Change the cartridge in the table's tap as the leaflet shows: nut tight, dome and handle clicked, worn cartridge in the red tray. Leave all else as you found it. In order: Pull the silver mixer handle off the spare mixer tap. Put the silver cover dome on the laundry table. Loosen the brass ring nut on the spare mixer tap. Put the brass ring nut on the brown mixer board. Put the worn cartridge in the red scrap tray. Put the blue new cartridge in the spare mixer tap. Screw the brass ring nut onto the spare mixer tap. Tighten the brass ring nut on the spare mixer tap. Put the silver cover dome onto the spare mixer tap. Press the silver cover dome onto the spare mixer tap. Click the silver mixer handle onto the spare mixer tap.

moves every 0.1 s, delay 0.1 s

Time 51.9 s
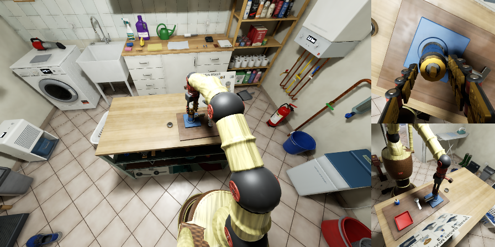C554 R515683416500600500582500557052e535574319

R501498499500500500460
R501498499500500500460
R501498499500500500490e499513501
R501498499501500500490
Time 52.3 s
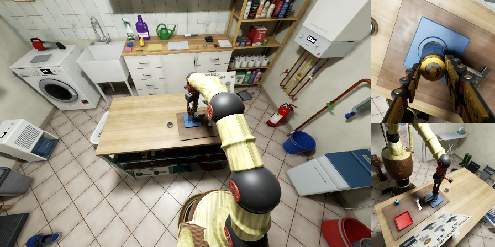C554 R515683416500600500582500557040e535575319

R501498499501500500490
R500498499500497500500
R500498499500478500500
R501498499500458500500
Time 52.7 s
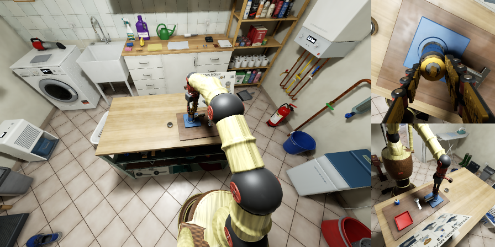C554 R515683416500600500579500561040e535575319

R501498499500449500500
R500498499500448500500
R500498498500447500500
R500498498500447500500
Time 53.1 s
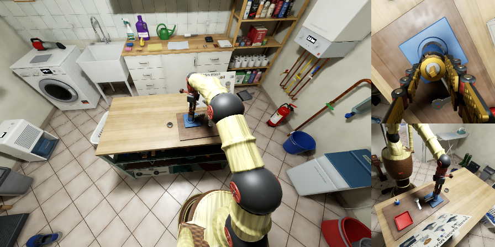C554 R514683416500600500516500599040e534575319

R500498498500447500500
R500498498500447500500
R500498498500447500500
R501498498500447500500
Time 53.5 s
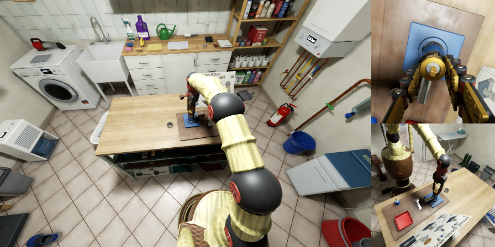C554 R514683416500600500441500581040e534574319

R501498498500447500500
R501498498500447500500
R501498498500447500500
R501498498500447499500
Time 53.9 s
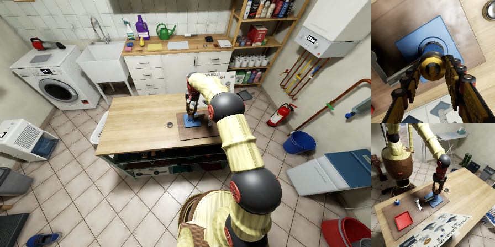C554 R514683416499600500400499504040e535574319

R501498498500447499500
R501498498500447499500
R501498498500447499500
R501497498500447499500
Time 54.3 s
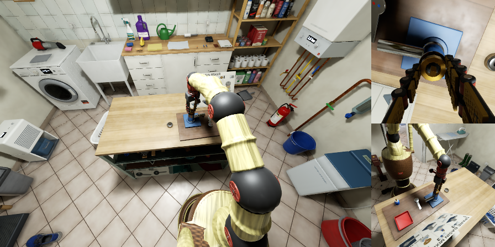C554 R514683416500600500420500439040e535574319

R501496498500447499500
R502496498500447500500
R502495498500447500500
R502495498501447499500
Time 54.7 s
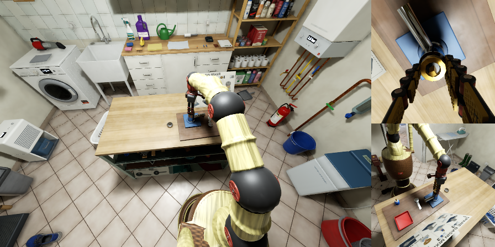C555 R515683415499600499487499401040e535573319

R501496498501447499500
R500497499500451500500
R500497500500469500500
R501498499500489500500
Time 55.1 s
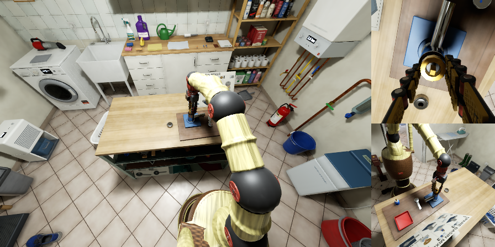C554 R515682416500600500557500418040e535573319

hold
hold
hold
hold
